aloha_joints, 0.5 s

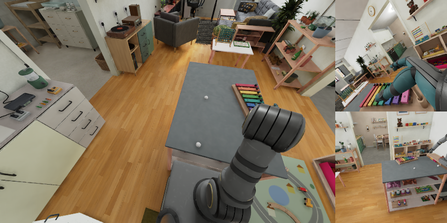R joints -5 24 -35 128 3 -55 95, 554 -232 196, 98 11 -14, 12 -99 7, 77, tips 13 -5 104, 19 84 105, 5 85 105. Torso joints 516. Base. Head 15 52. Camera 38 178 663, 58 16 -80, 26 -97 0
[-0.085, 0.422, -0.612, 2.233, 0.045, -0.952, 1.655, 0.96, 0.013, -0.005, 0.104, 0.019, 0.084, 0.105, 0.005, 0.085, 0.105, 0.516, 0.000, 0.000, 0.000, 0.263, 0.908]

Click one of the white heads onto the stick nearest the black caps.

[-0.230, 0.353, -0.605, 2.122, -0.038, -0.569, 1.374, 0.52, 0.013, 0.013, 0.104, 0.020, 0.068, 0.105, 0.005, 0.066, 0.105, 0.516, 0.000, 0.000, 0.000, 0.261, 0.908]
